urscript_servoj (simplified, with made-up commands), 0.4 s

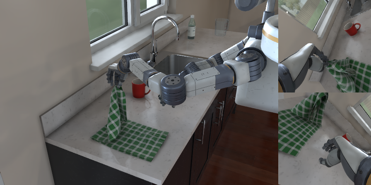R joints 47 17 -74 109 15 -94 75, 412 23 1019, -1 0 -100, 100 3 -1, 34, tips 15 22 125, 21 71 125, 4 72 125, -12 71 121, -28 74 109. L joints 76 46 -73 80 78 -44 -13, 608 166 1153, 29 1 -96, -71 67 -22, 0, tips 16 -35 124, 21 -49 125, 8 -48 125, -12 -47 122, -28 -49 110. Torso joints 746. Camera -48 1151 1749, 43 -77 -48, -88 -47 -2
right: servoj([0.8215, 0.3030, -1.2953, 1.9064, 0.2639, -1.6411, 1.3040])
right: rq_move(164)
right: set_thumb([0.015, 0.022, 0.125])
right: set_index([0.021, 0.071, 0.125])
right: set_middle([0.004, 0.072, 0.125])
right: set_ring([-0.012, 0.071, 0.121])
right: set_little([-0.028, 0.074, 0.109])
left: servoj([1.3184, 0.8067, -1.2706, 1.4007, 1.3567, -0.7690, -0.2338])
left: rq_move(255)
left: set_thumb([0.016, -0.035, 0.124])
left: set_index([0.021, -0.049, 0.125])
left: set_middle([0.008, -0.048, 0.125])
left: set_ring([-0.012, -0.047, 0.122])
left: set_little([-0.028, -0.049, 0.110])
set_torso([0.746])

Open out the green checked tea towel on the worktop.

right: servoj([0.8388, 0.0336, -1.3543, 1.6349, 0.2062, -1.6206, 1.3471])
right: set_thumb([0.015, 0.022, 0.124])
right: set_index([0.021, 0.072, 0.125])
right: set_middle([0.004, 0.071, 0.125])
right: set_ring([-0.013, 0.072, 0.122])
right: set_little([-0.027, 0.074, 0.109])
left: servoj([1.3176, 0.8052, -1.2664, 1.3948, 1.3613, -0.7624, -0.2571])
left: set_thumb([0.020, -0.073, 0.104])
left: set_index([0.018, -0.027, 0.114])
left: set_middle([0.005, -0.037, 0.119])
left: set_ring([-0.013, -0.047, 0.122])
set_torso([0.745])
